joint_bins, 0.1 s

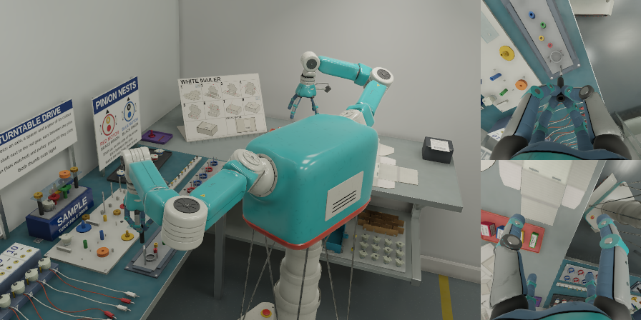R joints 72 97 -43 123 115 -101 -41, 340 -375 243, 1 1 -100, 0 100 1, 126, tips 0 -73 123, 72 0 123, 0 72 123, -72 0 123. L joints 117 137 -112 134 -82 92 -116, 221 501 145, 0 -1 -100, -70 -71 1, 7, tips 0 10 123, 10 0 122, 0 -10 123, -10 0 122. Torso joints 363. Base. Camera -705 1066 925, 62 -64 -46, -70 -71 5

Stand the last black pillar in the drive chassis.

128 128 128 128 128 128 128 255 128 128 128 128 128 128 128 128 128 128 128 128 127 126 126 128 128 126 130 0 128 128 128 128 128 128 128 128 128 128 128 128 128 128 128 128
